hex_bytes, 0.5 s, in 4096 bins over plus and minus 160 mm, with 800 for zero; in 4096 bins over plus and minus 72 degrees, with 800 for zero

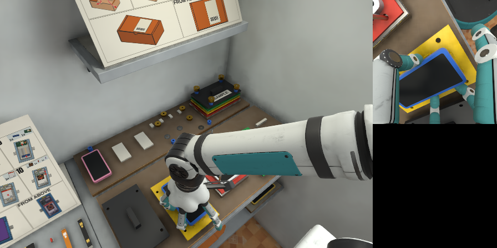R 0 598 276, 1 100 6, -79 4 -61, 72, tips 0 -44 147, 90 -29 145, 26 35 146, -26 35 147, -96 -31 143. Base. Camera 648, -1 70 71, 100 1 0

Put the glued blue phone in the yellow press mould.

7F380D81780080080087A80070B83A80080080082F8B98277CC8BF8347FA7F47FB800800800
